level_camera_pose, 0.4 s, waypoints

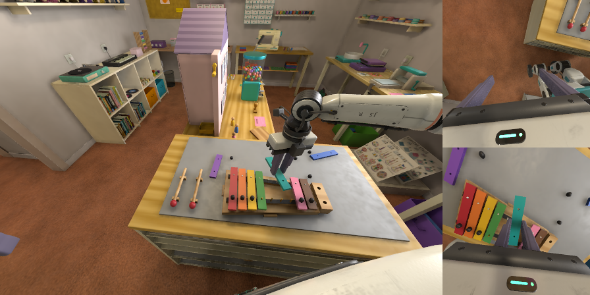R 208 435 331, 0 100 1, 98 0 21, 27. L -415 278 44, 0 100 0, 97 0 24, 128. Base. Head -14 44. Camera 537, 0 69 72, 100 0 0
R552609333500600501598500521027 L396569261500600500597500524128 B500500500 E500500

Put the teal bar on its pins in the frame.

R545610322500600500600500494000
